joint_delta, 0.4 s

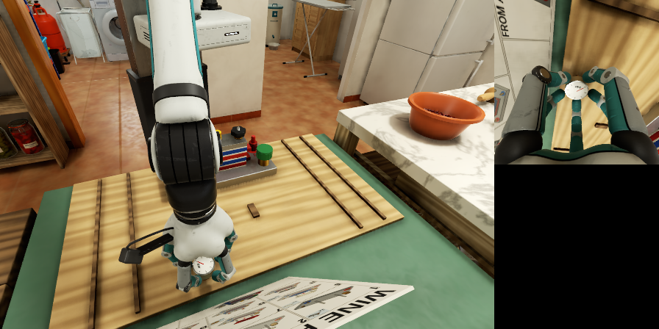R joints 24 69 60 0 51 -148, 683 -279 55, 0 0 -100, -56 83 0, 41, tips 0 -29 146, 28 -9 146, 17 23 147, -17 23 147, -28 -9 146. Torso joints 754. Base. Camera 914 -370 481, -61 48 -63, 60 80 3

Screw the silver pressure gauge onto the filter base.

R500500500500500500479t500503500i496502500m497496500r504495500l507502500 B500500500
